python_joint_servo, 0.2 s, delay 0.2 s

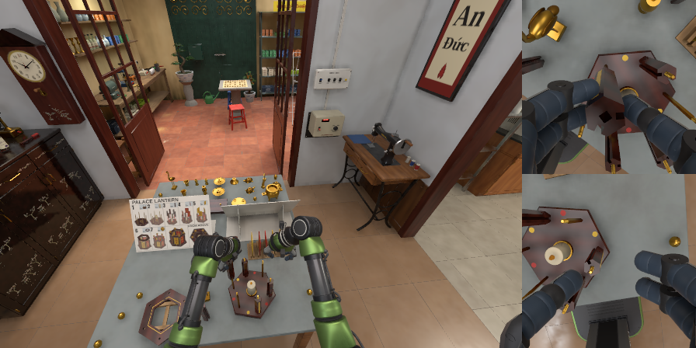R joints -3 9 108 38 -98 107, 542 -130 1098, 17 -2 -99, -9 -100 0, 40, tips 0 -29 146, 12 28 146, -12 28 146. L joints -16 7 103 18 -74 139, 558 70 1062, 13 9 -99, 59 -81 0, 17, tips 0 17 146, 12 -16 146, -12 -20 146. Torso joints 822. Base. Head -6 38. Camera 120 -10 1841, 78 -9 -62, -11 -99 0
right.servo_j([-0.061, 0.150, 1.886, 0.667, -1.710, 1.869])
right.gripper.move(0.040)
right.move_thumb(0.000, -0.029, 0.146)
right.move_index(0.012, 0.028, 0.146)
right.move_middle(-0.012, 0.028, 0.146)
left.servo_j([-0.275, 0.131, 1.801, 0.319, -1.285, 2.433])
left.gripper.move(0.017)
left.move_thumb(0.000, 0.017, 0.146)
left.move_index(0.012, -0.016, 0.146)
left.move_middle(-0.012, -0.020, 0.146)
torso.move(0.822)
base.move(0.000, 0.000, 0.000)
head.move(-0.110, 0.660)

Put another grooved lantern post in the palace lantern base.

right.move_index(0.012, 0.027, 0.146)
left.servo_j([-0.275, 0.110, 1.699, 0.333, -1.170, 2.392])
left.gripper.move(0.002)
left.move_thumb(0.000, 0.009, 0.143)
left.move_index(0.012, -0.014, 0.145)
left.move_middle(-0.012, -0.009, 0.142)
